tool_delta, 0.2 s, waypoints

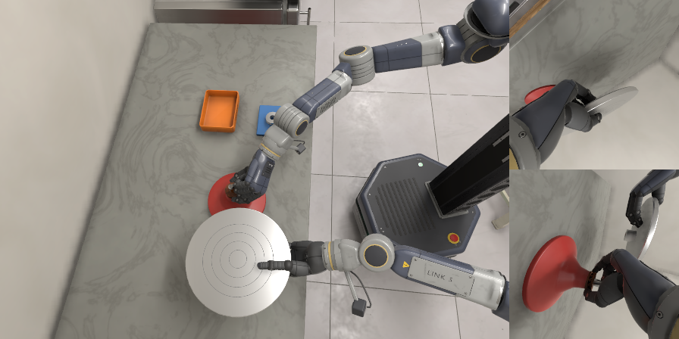R -119 821 297, -84 54 -9, 11 0 -99, 21, tips 15 22 124, 16 73 125, 6 43 69, -10 40 62, -21 39 56. L -42 728 87, -96 -29 -2, 29 -96 0, 9, tips 16 -37 123, 21 -60 126, 4 -60 125, -13 -59 122, -28 -57 110. Base. Camera 1757, -7 92 39, 100 8 0

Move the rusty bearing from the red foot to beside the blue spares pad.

R500500499501500500486t501514497i502486497m500500497r500500497l500500498 L499502501500500499491t501489496i499512496m500506498r501506498l500499500 B500500500
